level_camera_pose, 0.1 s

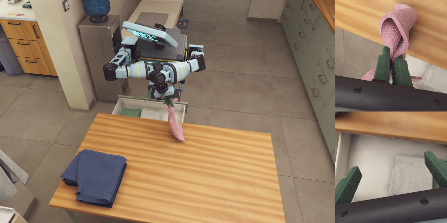R -71 1114 1294, 0 84 -54, -98 -9 -15, 101. L 17 983 1072, 36 93 -6, -92 37 15, 6. Base. Camera 2033, 0 69 72, 100 0 0
R482779573500584446402491485101 L504746518536593494408537515006 B500500500

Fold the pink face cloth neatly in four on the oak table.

L498748519537592493409538516000
